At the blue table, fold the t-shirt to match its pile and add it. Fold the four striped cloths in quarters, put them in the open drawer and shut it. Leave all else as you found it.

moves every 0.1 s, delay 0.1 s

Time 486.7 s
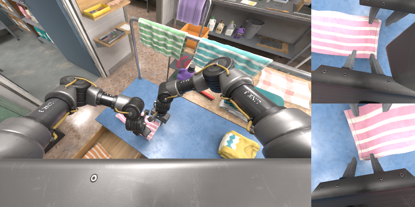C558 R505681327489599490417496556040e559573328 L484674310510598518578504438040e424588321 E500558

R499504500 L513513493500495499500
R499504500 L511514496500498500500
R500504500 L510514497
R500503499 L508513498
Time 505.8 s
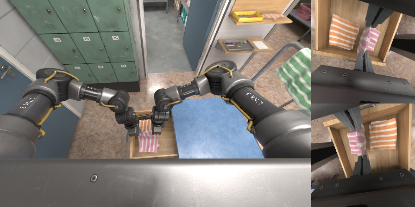C558 R497673311483598496493503600003e562576327 L476673310518598498507497400004e409579322 E500558

R499512511 L499512510e502503499
R500512510 L500511510502500500500
R499511509501500500500 L499511510
R499510509502500500500 L499510509
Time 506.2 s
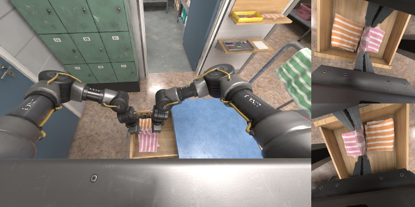C558 R497678316482598497493501600003e562579326 L476678314518598500507499400004e409581321 E500558

L499506505
L500502502
L500500500501499500500
R501500500
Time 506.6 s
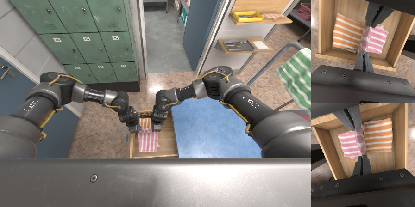C558 R497681318483598499493500600003e561580326 L476681316518598501507500400004e409582321 E500558

hold
hold
hold
R500497498 L501496498
R500493496499500500500 L501492496499500500500
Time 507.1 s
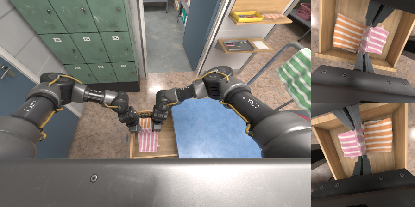C558 R497681318482598499493500600003e561580326 L475681316518598502507500400004e409582321 E500558

R500488494 L501488495
R500485493498500499500 L500485493498501500500
R501481492498500499500 L501481492498501500500
R501478492498500500500 L501478491498500500500
